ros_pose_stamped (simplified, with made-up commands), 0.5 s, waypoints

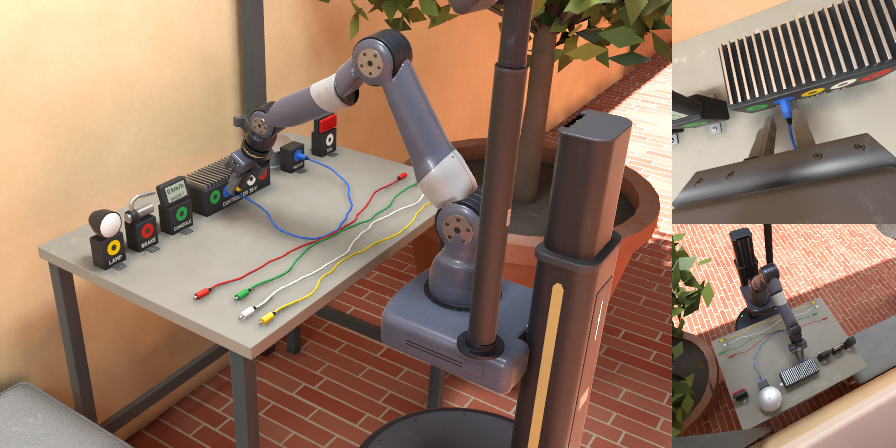R 664 40 69, 50 1 -87, 2 -100 0, 26. Base. Camera -562 1315 886, 52 -72 -46, -81 -59 1
pose: {position: {x: 0.6643, y: 0.0402, z: 0.0692}, orientation: {x: -0.966, y: -0.010, z: -0.259, w: 0.001}}
gripper: {position: 0.0259}
base: {forward: 0.0000, left: 0.0000, turn_left: 0.000}

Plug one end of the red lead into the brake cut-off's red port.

pose: {position: {x: 0.5747, y: 0.1373, z: 0.1096}, orientation: {x: -0.928, y: -0.268, z: -0.248, w: 0.071}}
base: {forward: 0.0001, left: 0.0000, turn_left: 0.000}
